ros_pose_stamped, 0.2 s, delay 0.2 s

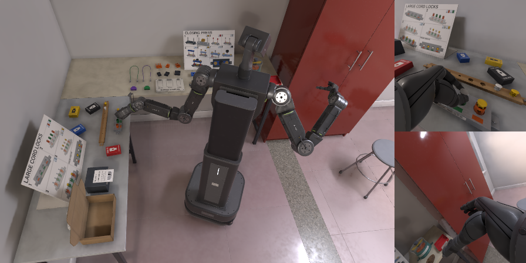R 346 -460 366, 66 68 -32, 71 -70 1, 81, tips 13 -10 103, 18 89 104, 3 90 105, -11 90 102, -24 88 86. L -44 741 53, 26 66 -70, 93 -37 0, 3, tips 13 -28 105, 13 -50 106, 5 -37 56, -8 -34 50, -18 -34 46. Base. Camera -1031 -50 1309, 63 15 -77, 30 -95 6
right_pose: {position: {x: 0.3456, y: -0.4599, z: 0.3664}, orientation: {x: -0.748, y: -0.317, z: -0.538, w: 0.223}}
right_gripper: {position: 0.0806}
right_thumb: {thumb_x: 0.0125, thumb_y: -0.0104, thumb_z: 0.1033}
right_index: {index_x: 0.0178, index_y: 0.0890, index_z: 0.1043}
right_middle: {middle_x: 0.0033, middle_y: 0.0896, middle_z: 0.1053}
right_ring: {ring_x: -0.0106, ring_y: 0.0899, ring_z: 0.1022}
right_little: {little_x: -0.0237, little_y: 0.0878, little_z: 0.0858}
left_pose: {position: {x: -0.0436, y: 0.7414, z: 0.0531}, orientation: {x: -0.764, y: -0.517, z: -0.318, w: 0.218}}
left_gripper: {position: 0.0032}
left_thumb: {thumb_x: 0.0127, thumb_y: -0.0278, thumb_z: 0.1050}
left_index: {index_x: 0.0130, index_y: -0.0501, index_z: 0.1060}
left_middle: {middle_x: 0.0053, middle_y: -0.0372, middle_z: 0.0558}
left_ring: {ring_x: -0.0084, ring_y: -0.0344, ring_z: 0.0503}
left_little: {little_x: -0.0182, little_y: -0.0335, little_z: 0.0458}
base: {forward: 0.0000, left: 0.0000, turn_left: 0.000}

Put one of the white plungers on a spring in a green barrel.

right_pose: {position: {x: 0.3457, y: -0.4599, z: 0.3664}, orientation: {x: -0.748, y: -0.318, z: -0.538, w: 0.223}}
left_pose: {position: {x: -0.0450, y: 0.7381, z: 0.0493}, orientation: {x: -0.761, y: -0.495, z: -0.351, w: 0.232}}
left_gripper: {position: 0.0000}
left_thumb: {thumb_x: 0.0129, thumb_y: -0.0357, thumb_z: 0.1030}
left_index: {index_x: 0.0142, index_y: -0.0425, index_z: 0.1039}
left_middle: {middle_x: 0.0052, middle_y: -0.0371, middle_z: 0.0564}
left_ring: {ring_x: -0.0085, ring_y: -0.0345, ring_z: 0.0500}
left_little: {little_x: -0.0179, little_y: -0.0336, little_z: 0.0459}
